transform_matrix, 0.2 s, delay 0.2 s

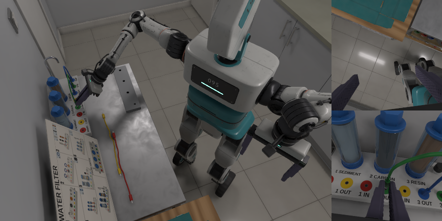R 423 -580 925, 61 -36 -71, -51 -86 0, 10. L 325 297 1228, 0 0 -100, 0 -100 0, 128. Base. Camera 770 267 1962, -46 -36 -81, -63 78 0
right matrix: 0.607 -0.510 0.609 0.423 -0.360 -0.860 -0.361 -0.580 0.708 0.000 -0.706 0.925; gripper: 0.010
left matrix: 1.000 0.000 0.000 0.325 0.000 -1.000 0.000 0.297 0.000 0.000 -1.000 1.228; gripper: 0.128
base: 0.000 0.000 0.000

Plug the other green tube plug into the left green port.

right matrix: 0.607 -0.510 0.610 0.424 -0.358 -0.860 -0.363 -0.580 0.710 0.002 -0.704 0.913; gripper: 0.000
